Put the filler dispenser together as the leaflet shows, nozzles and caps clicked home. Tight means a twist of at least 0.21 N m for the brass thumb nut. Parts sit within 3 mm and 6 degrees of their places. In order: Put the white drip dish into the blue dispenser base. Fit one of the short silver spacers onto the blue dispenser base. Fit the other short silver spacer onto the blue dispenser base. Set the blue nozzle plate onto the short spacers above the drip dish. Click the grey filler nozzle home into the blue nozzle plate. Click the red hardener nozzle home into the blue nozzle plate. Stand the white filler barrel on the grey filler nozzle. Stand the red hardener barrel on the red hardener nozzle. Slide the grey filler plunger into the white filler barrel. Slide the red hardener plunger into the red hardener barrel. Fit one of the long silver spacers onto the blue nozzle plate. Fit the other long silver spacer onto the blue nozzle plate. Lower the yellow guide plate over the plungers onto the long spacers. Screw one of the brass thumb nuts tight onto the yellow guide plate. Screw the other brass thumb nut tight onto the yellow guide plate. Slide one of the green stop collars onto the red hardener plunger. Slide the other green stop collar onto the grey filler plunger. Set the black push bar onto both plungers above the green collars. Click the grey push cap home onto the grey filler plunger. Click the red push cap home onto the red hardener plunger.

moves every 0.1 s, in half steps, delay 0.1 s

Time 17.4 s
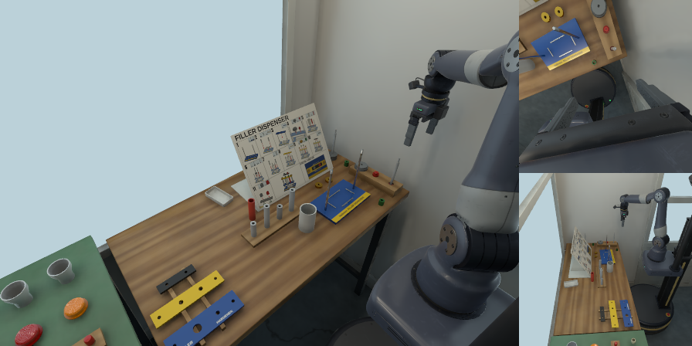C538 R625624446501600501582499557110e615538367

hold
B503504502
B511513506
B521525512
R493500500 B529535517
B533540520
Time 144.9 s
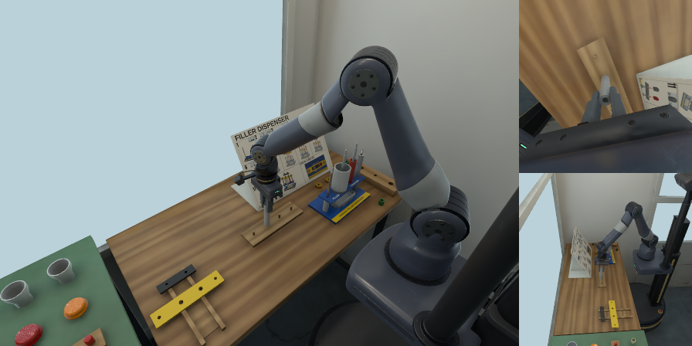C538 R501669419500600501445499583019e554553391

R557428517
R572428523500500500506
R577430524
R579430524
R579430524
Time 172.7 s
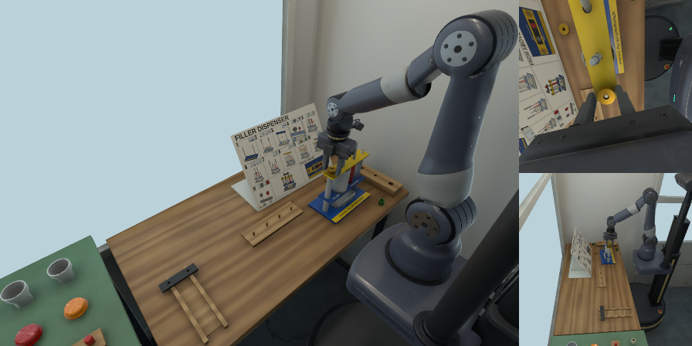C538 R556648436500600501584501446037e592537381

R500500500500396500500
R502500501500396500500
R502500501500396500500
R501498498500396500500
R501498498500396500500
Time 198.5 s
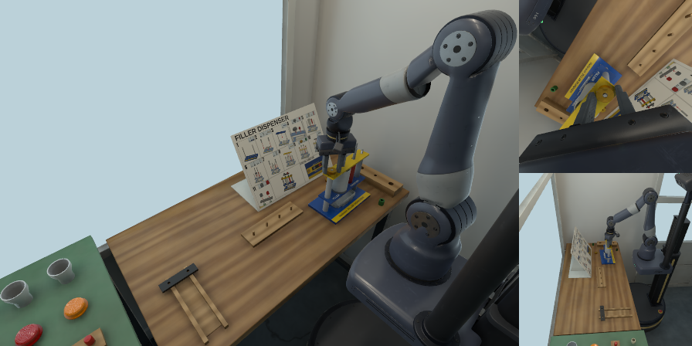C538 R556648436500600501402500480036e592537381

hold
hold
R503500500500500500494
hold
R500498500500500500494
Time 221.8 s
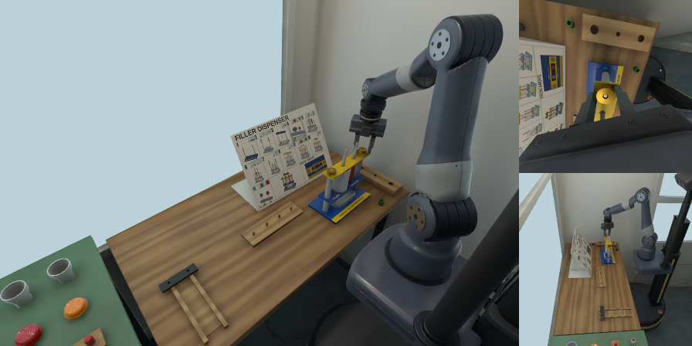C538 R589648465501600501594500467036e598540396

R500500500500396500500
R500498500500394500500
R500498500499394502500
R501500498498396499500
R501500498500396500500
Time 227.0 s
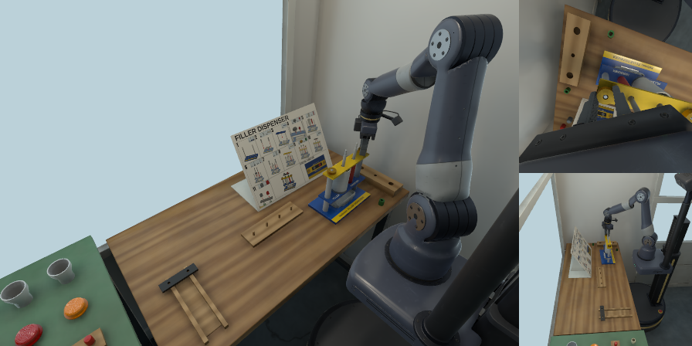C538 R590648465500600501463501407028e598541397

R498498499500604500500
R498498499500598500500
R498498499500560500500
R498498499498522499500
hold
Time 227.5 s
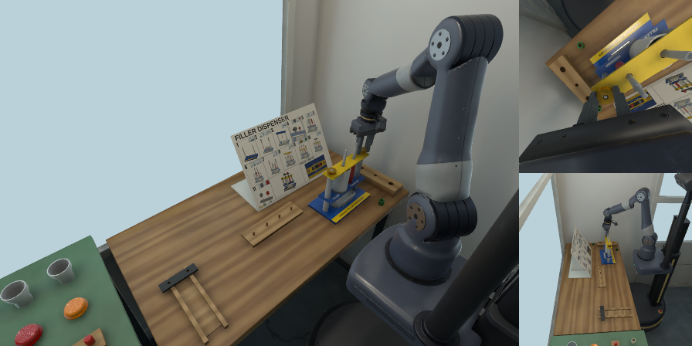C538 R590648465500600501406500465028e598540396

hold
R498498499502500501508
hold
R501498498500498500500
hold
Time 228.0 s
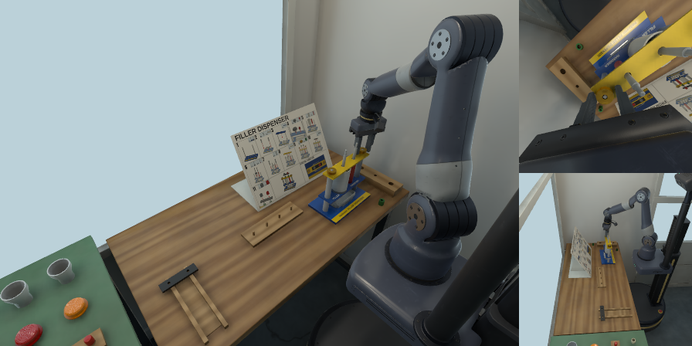C538 R589648464500600501405500467036e598540396

R502500501500492500500
R500500500500456500500
R501498498500418500500
R501498498500400500500
R500500500500396500500
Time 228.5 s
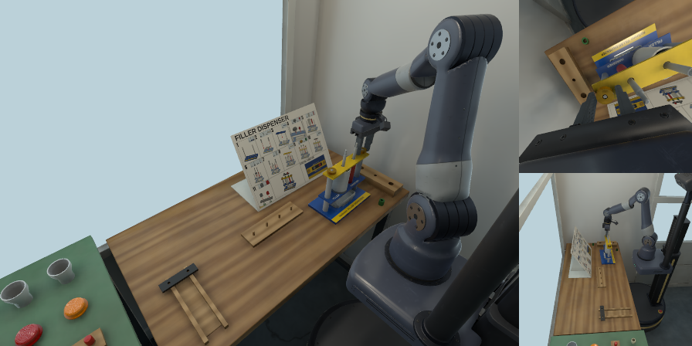C538 R589648464500600500427501432036e598540396

R500500500500394500500
R501500498500396500500
R501498498499396502500
R500498500499396502500
R500500500500396500500
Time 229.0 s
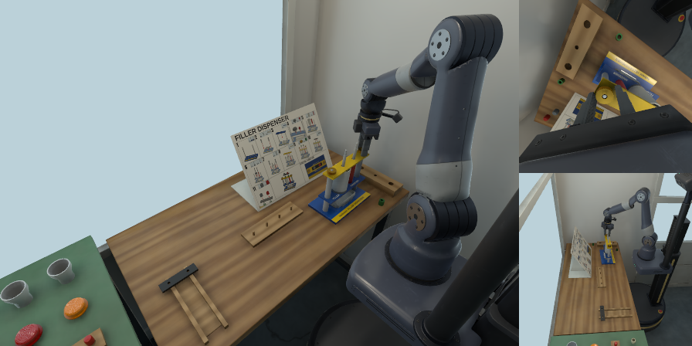C538 R589648464500600500516500401036e598541396

R500500500500396500500
R501500498500396500500
R501500498500394500500
R501498498500396500500
R500498500499398502500
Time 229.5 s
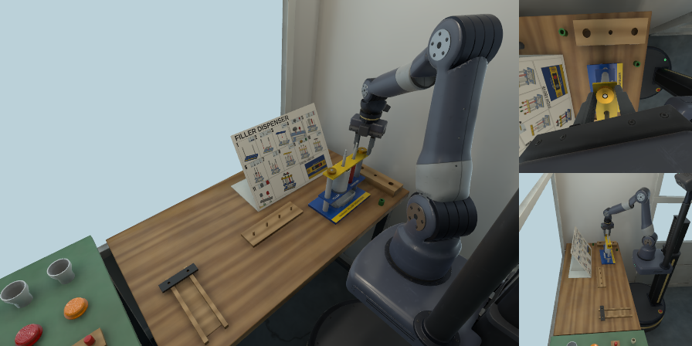C538 R589648464501600501587500450036e598540396

R500500500499396502500
R500500500500394500500
R501500498500398500500
R501498498500396500500
R501500498500396500500
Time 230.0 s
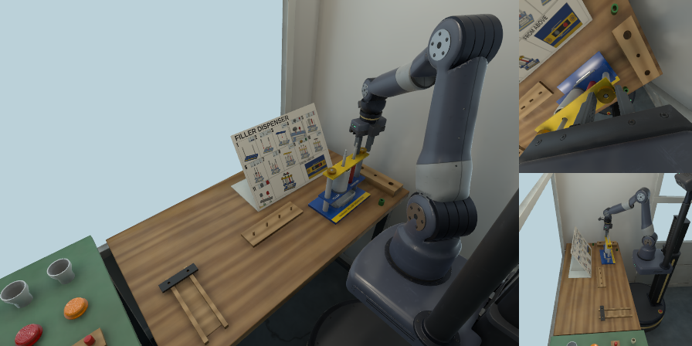C538 R589648464500600500590499544036e598540396

R500500500500396500500
R500500500500396500500
R500498500500396500500
R501498498500396500500
R501498498500396500500
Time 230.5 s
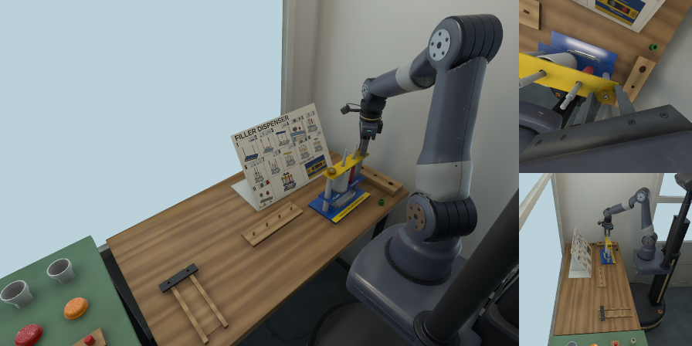C538 R589648465501600501514499599036e598540396

R501500498500396500500
R500500500500396500500
R500500500500396500500
R500500500500396500500
R501500498499396502500
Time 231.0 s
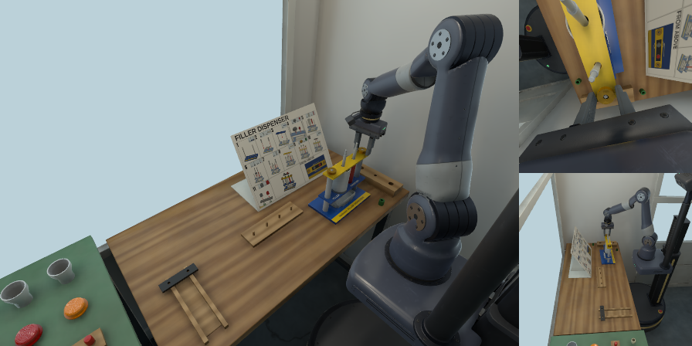C538 R589648465501600501419500559036e598540396

R501498498499402502500
R500498500500440500500
hold
R500500500500496500500
R501500498500500500489
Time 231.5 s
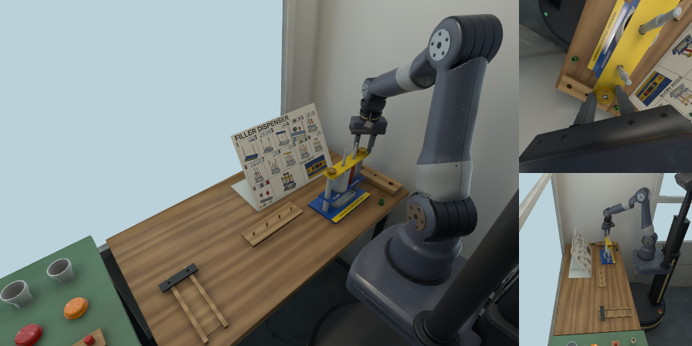C538 R589648465500600500400500506036e598541397

hold
hold
hold
hold
hold
R500500500500544500500
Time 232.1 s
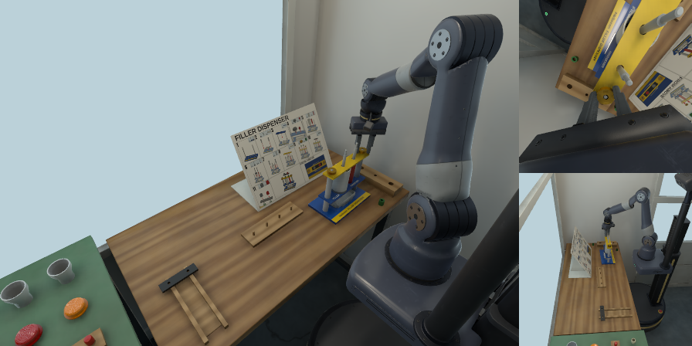C538 R590648464501600500400501506029e598540396

R500500500500588500500
R500500500500604500500
R500498500501602498500
R500498500501604498500
R501498498500604500500
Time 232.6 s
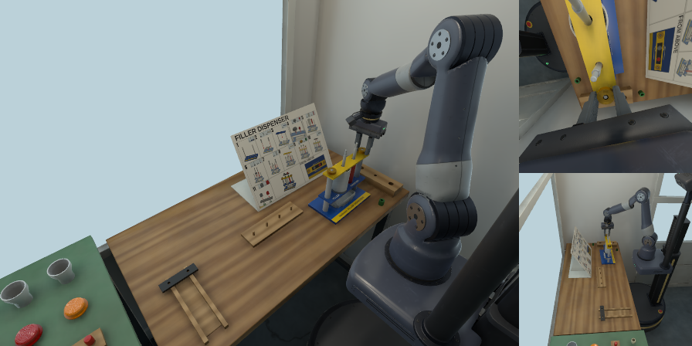C538 R589648465501600500435500576029e598541396

R501498498500606500500
R501498498500604500500
R501498498500604500500
R502498497500602500500
R502498497500604500500
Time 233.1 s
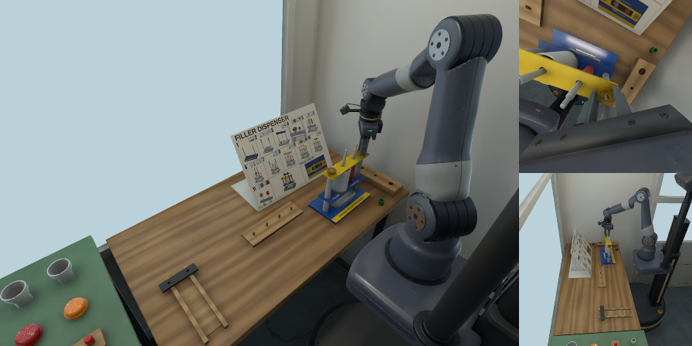C538 R589648465500600501528499596029e598541397

R502498497500606500500
R501498496498606499500
R500498497498604499500
R500498497500604500500
R500498497500604500500
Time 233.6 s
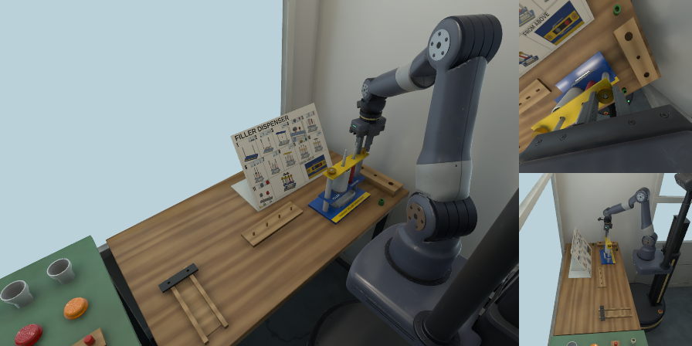C538 R590648465501600500595499530028e598541397

R500498497500604500500
R500498497500604500500
R500498497500606500500
R500498497500604500500
R500498497500604500500
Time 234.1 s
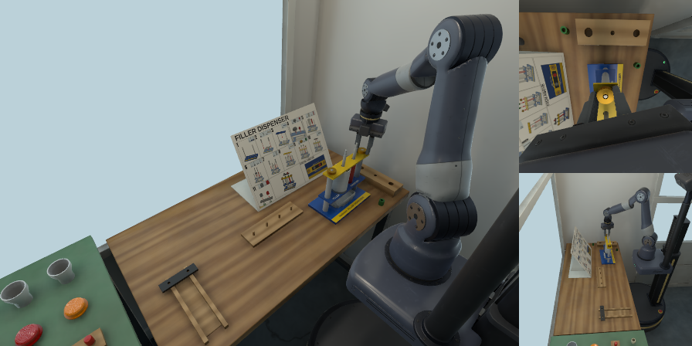C538 R590648465500600500578500438028e598541397

R500498497500606500500
R500498497500604500500
R500498497500604500500
R500498497500604500500
R500498497501606498500
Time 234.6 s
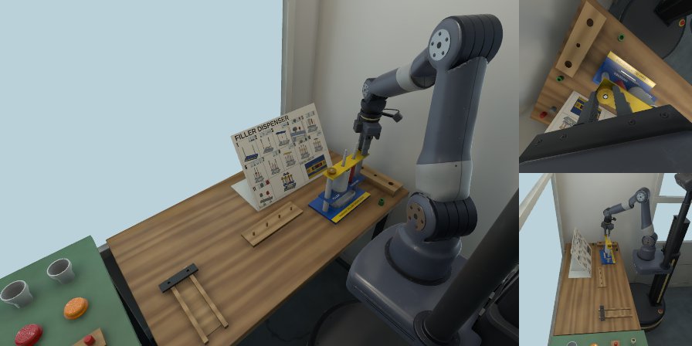C538 R590648465500600500493500400028e598541397

R500498497501606498500
R500498497500604500500
R500498497500602500500
R500498497500598500500
R500498497500562500500
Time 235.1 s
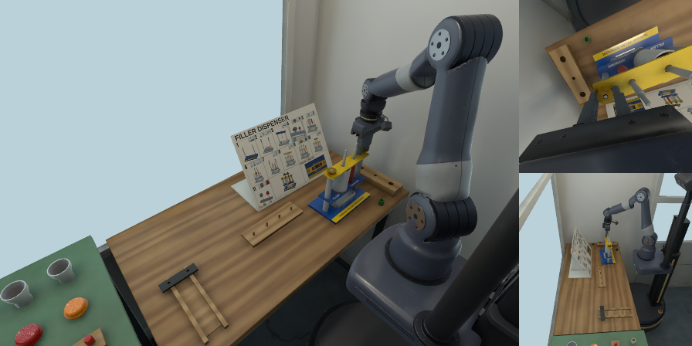C538 R590648465501600501413501450028e598541396

hold
hold
hold
R500498497500500500508
hold
hold
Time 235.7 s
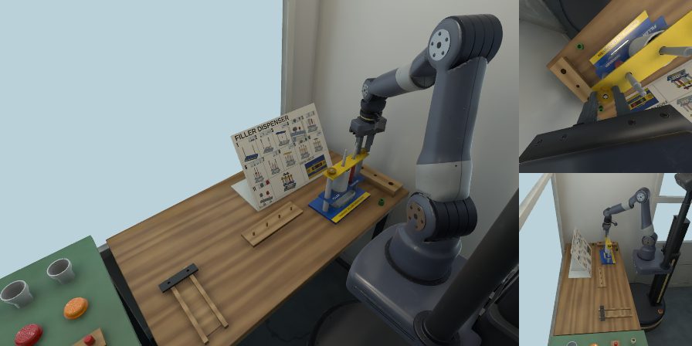C538 R590648465501600500405501468033e598541397

R500498500
R500498500500476500500
R500500500500434500500
R500500500500404500500
R501500498500396500500
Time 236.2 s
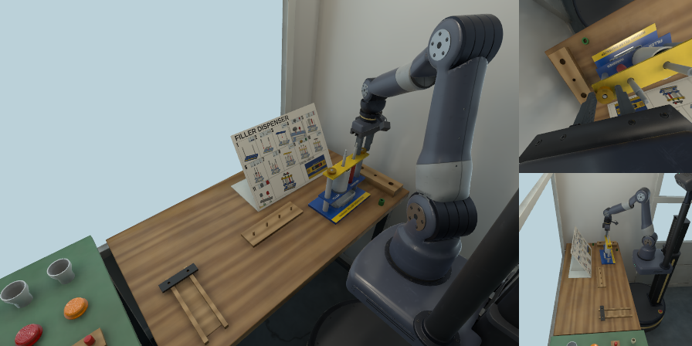C538 R589648465501600501427501432036e598540396

R501498498499396502500
R501498498499398502500
R502500501500396500500
R500500500500396500500
R500500500500394500500
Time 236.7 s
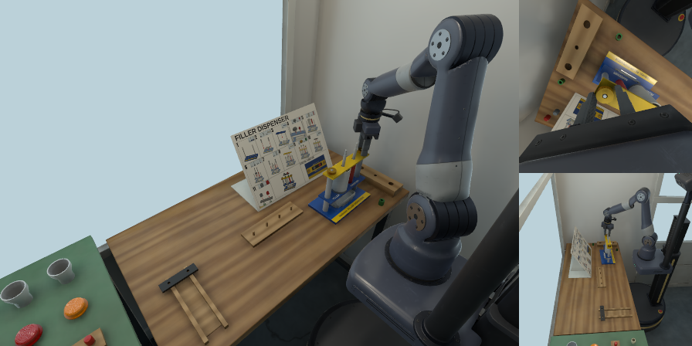C538 R589648465501600500506500400036e598540396

R500500500500394500500
R501498498500396500500
R501498498499396502500
R501500498499398502500
R500500500500394500500
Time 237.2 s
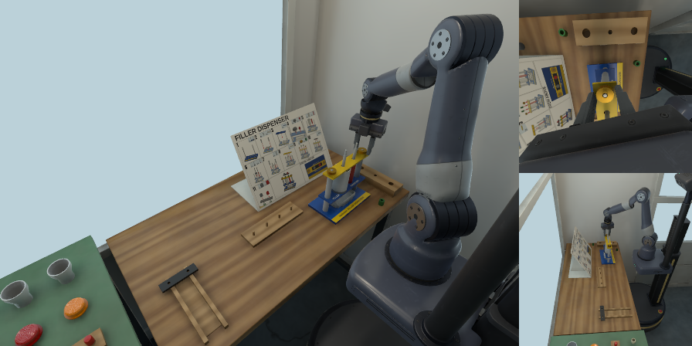C538 R589648464500600500586500450036e598540396

R500500500500396500500
R500498500500396500500
R501500498500396500500
R501500498500396500500
R500500500500396500500
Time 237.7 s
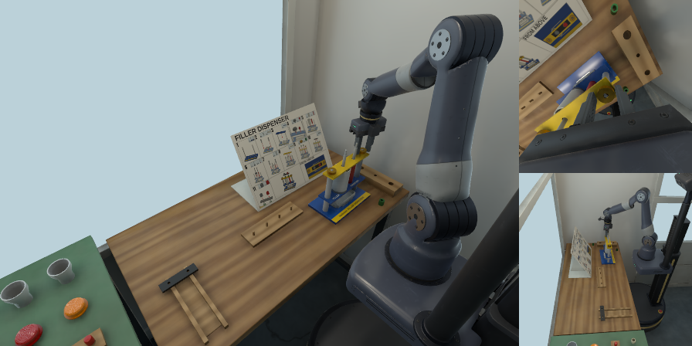C538 R589648464500600501590499544036e598540396

R500498500500396500500
R501498498500396500500
R501498498500394500500
R500500500500396500500
R500500500500398500500
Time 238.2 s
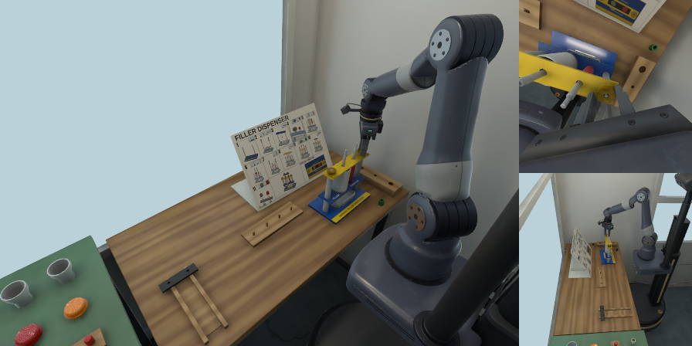C538 R589648464500600501513499599036e598540396

R501500498500396500500
R501500498500396500500
R500500500500396500500
R500498500500396500500
R500498500500398500500
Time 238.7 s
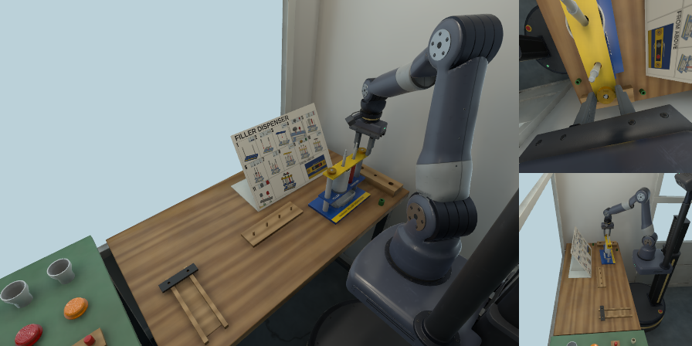C538 R589648465500600501425500566036e598540396

R501500498500398500500
R501500498500418500500
R501500498500460500500
hold
hold
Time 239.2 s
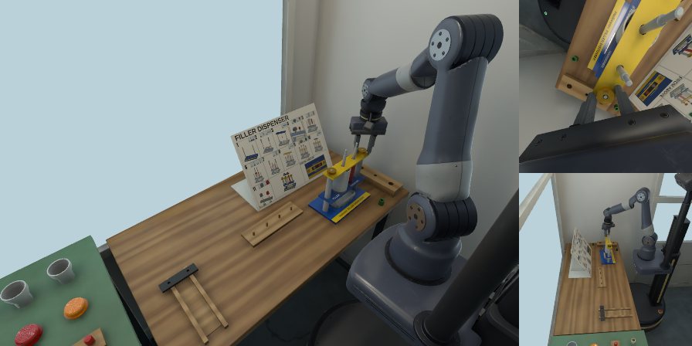C538 R589648464501600501400501506036e598540396

R500498500500500500489
hold
hold
hold
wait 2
R500500500500544500500
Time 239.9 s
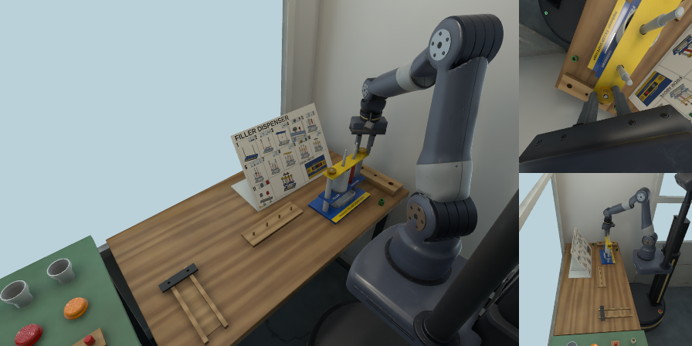C538 R590648464501600501400501506029e598540396

R500500500500588500500
R500500500500604500500
R500500500500604500500
R501500498500602500500
R501500498500604500500
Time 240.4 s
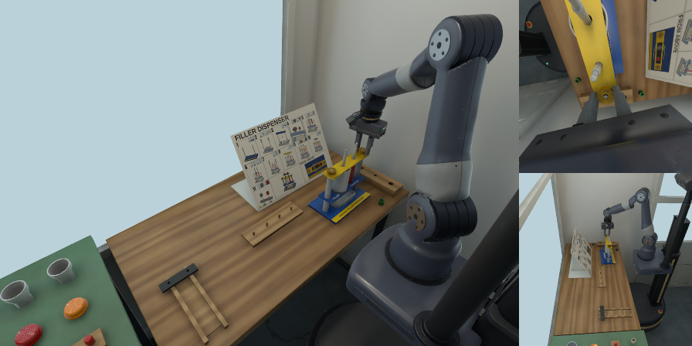C538 R589648465500600500443500582029e598540396

R501500498500606500500
R501500498500604500500
R501500498500604500500
R501500498500604500500
R502500497500606500500
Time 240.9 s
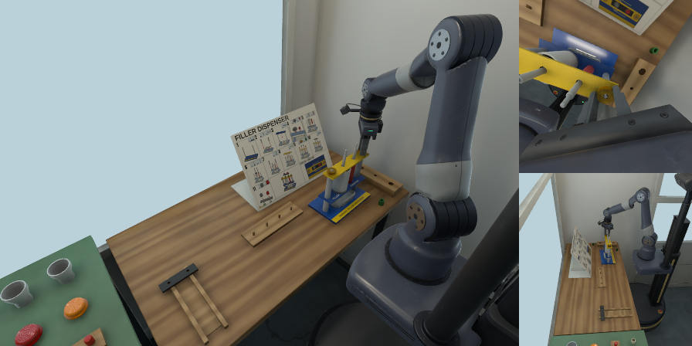C538 R589648465500600500528500596029e598541397

R502500497500604500500
R501500496498604499500
R500498497498604499500
R500498497500602500500
R500498497500606500500
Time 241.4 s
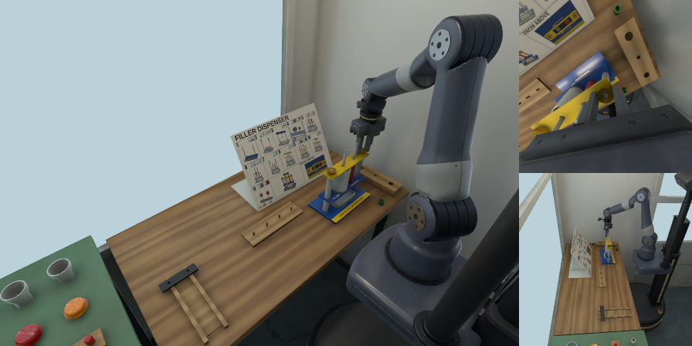C538 R590648465500600500595499531028e598541397

R500498497500604500500
R501498498500604500500
R501498498500604500500
R501498498500606500500
R501498498500604500500
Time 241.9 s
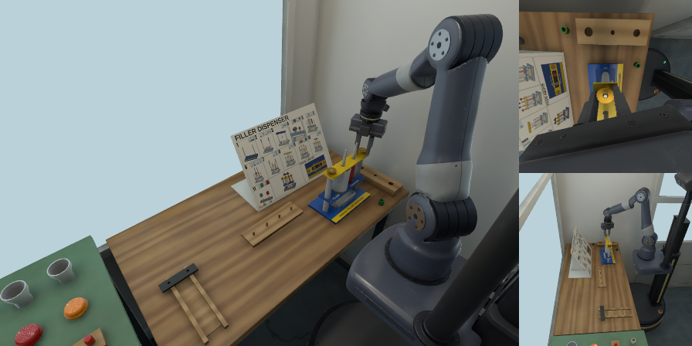C538 R589648465500600500578500438028e598541396

R501498498501602498500
R501498498500604497500
R500498497500604500500
R500498497500604500500
R500498497500606500500
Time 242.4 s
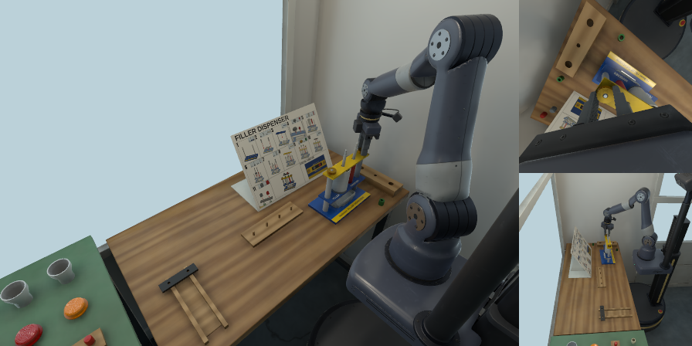C538 R589648465500600501492501400028e598540396

R501498498500604500500
R501498498500606500500
R500498497500606500500
R500498497500598500500
R500500497500560500500
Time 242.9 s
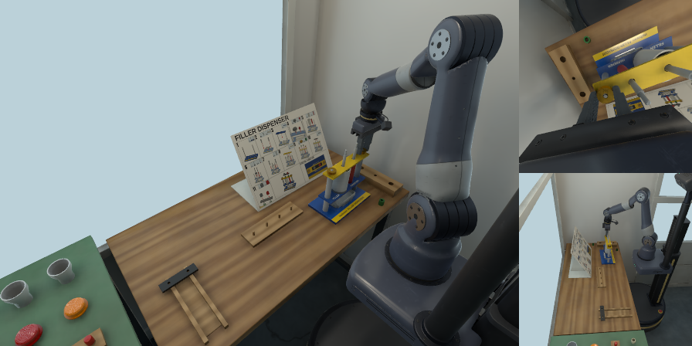C538 R590648465500600500409501458030e598540396

R498500499500522500500
hold
hold
R498500499500500500510
R498500499500500500508
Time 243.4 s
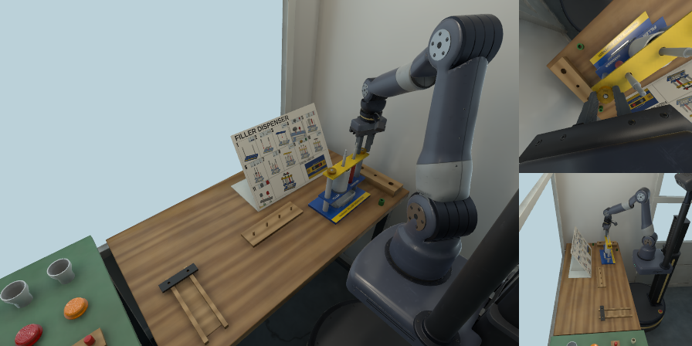C538 R590648465501600500406501467031e598540396

hold
hold
R503498500500494500500
R503498500500460500500
R500500500500424500500
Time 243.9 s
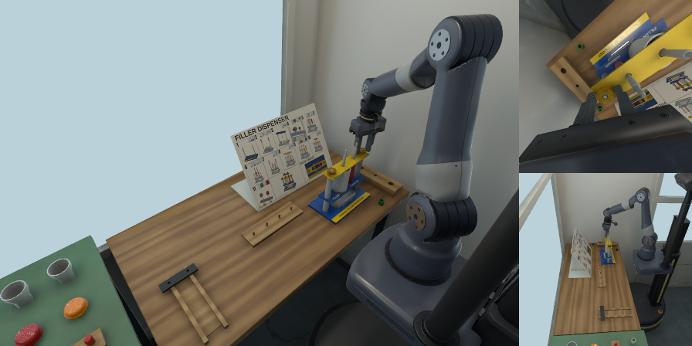C538 R590648464501600500411501455037e598540396

R500500500500408500500
R500500500499406502500
R501498498499406502500
R501498498500406500500
R501500498500406500500
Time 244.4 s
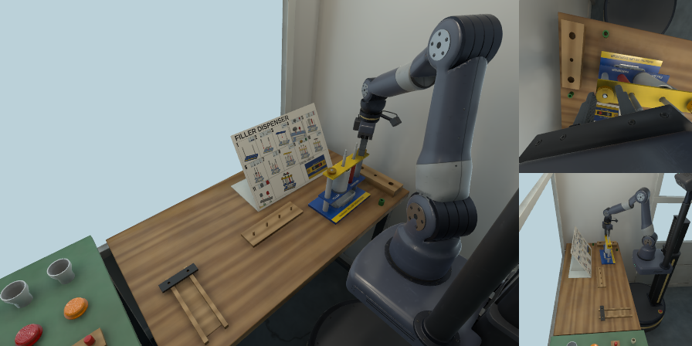C538 R589648464501600500468500405037e598541397

R500500500500404500500
R500500500499406502500
R500498500499406502500
R501500498500406500500
R501500498500412500500
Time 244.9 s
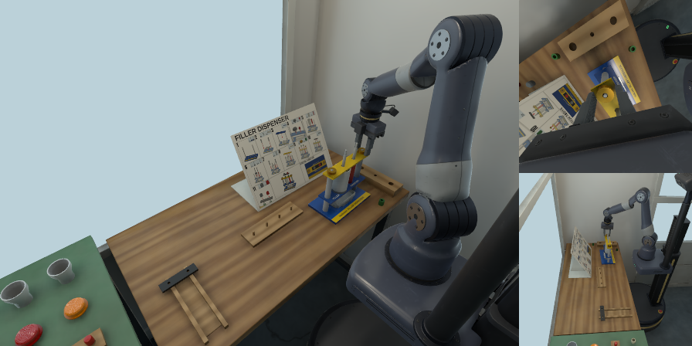C538 R589648465501600500554500416037e598541397

R500498500500444500500
hold
hold
R501500498500500500494
hold
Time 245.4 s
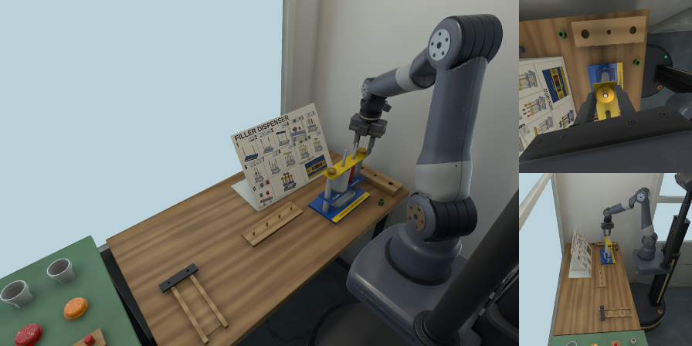C538 R589648465501600500579500439035e598540396

R501500498500500500494
hold
hold
R501500498500500500494
R501500498500500500494
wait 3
R501500498500502500500
hold
hold
R501500498500502500515
hold
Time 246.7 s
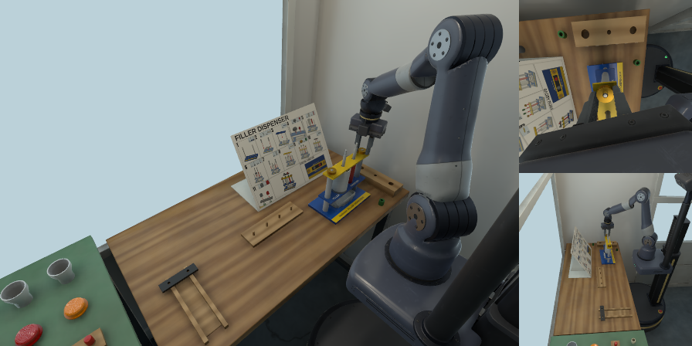C538 R589648465501600501579500439029e598540396

hold
hold
R500494503500498500500
R501470508500494500500
R503450520500490500500
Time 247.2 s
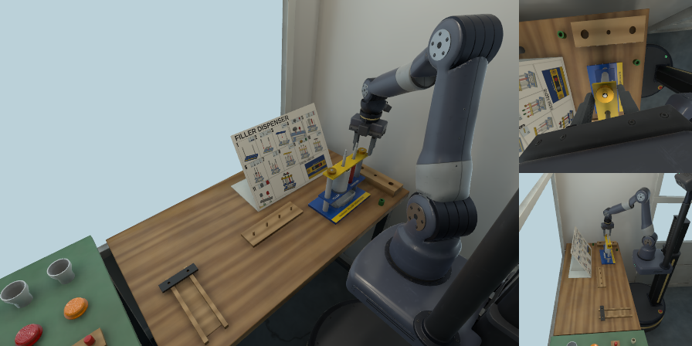C538 R590647465501600500579500439044e598540396

R506466546500480500500
R508500573499470502497
R509522586499464502500
R510532584500464500500
R508538580503466500500
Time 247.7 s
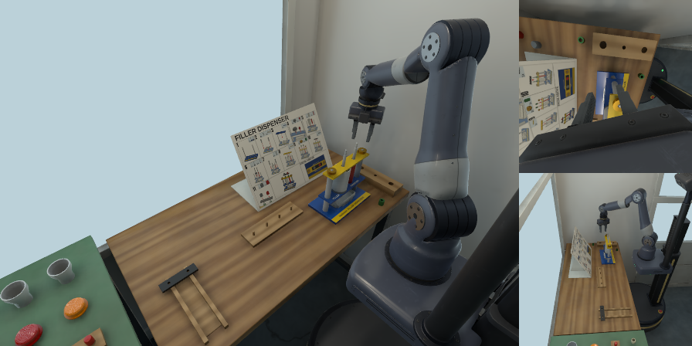C538 R591643479500600500590500457041e598544406

R507546578502466501500
R508554570502466501500
R507562565503466500500
R505568554503466500500
R505576544500464500500
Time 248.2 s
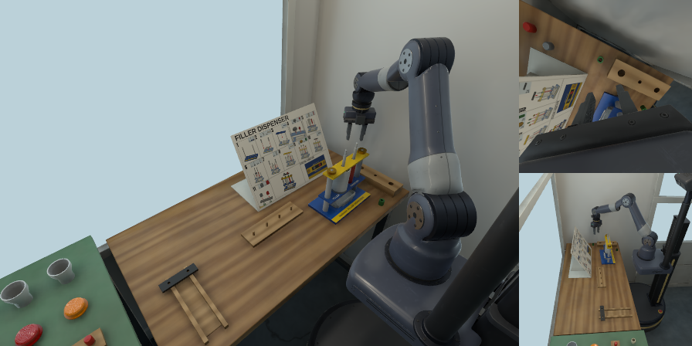C538 R593658501500600500600500492041e598561429

R505582534500464500500
R502584524502466501500
R501574513502470501500
R502560504503476500500
R500532500503488500500
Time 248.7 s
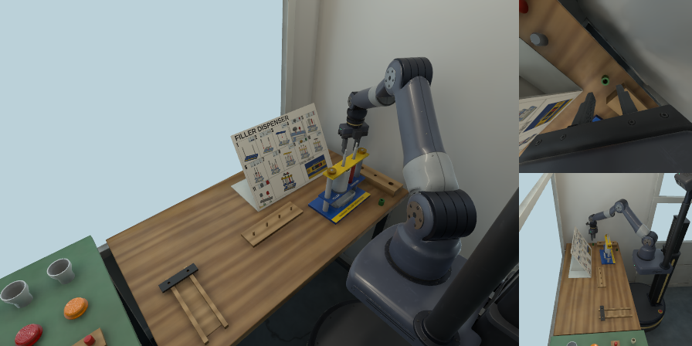C538 R593680509500600500597500523041e598574440

R500508497
R500498497500500500500
R501498498
hold
R501504498
R501526498
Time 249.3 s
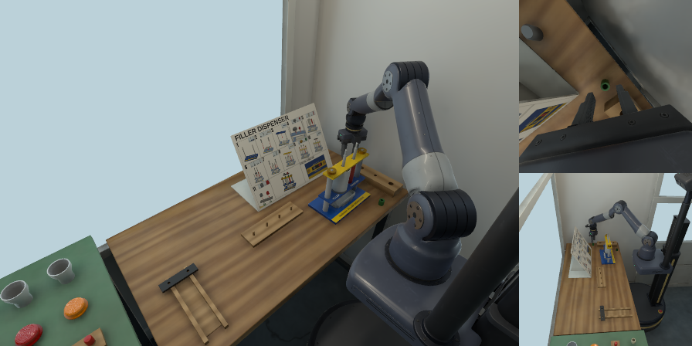C538 R594683509500600501596500526041e598575441

R500550500500498500500
R498552499
R498542499
R501522498
hold
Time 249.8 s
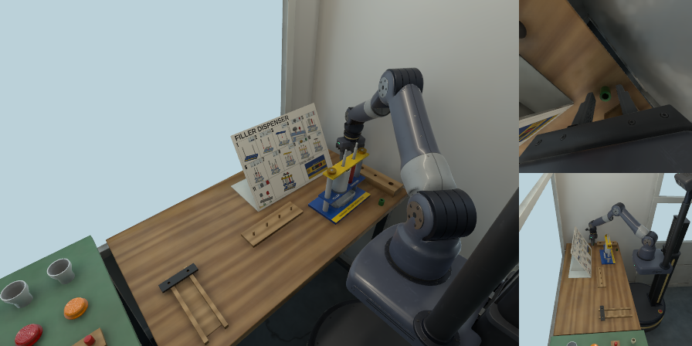C538 R593694509500600500596500527041e597582445

hold
R500498497500500500460
hold
hold
hold
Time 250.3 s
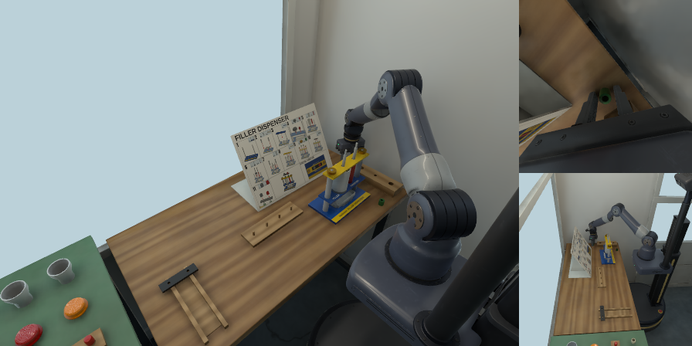C538 R593694509500600500596500527027e597581445

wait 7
R500498497
hold
hold
hold
R500464497500500500506
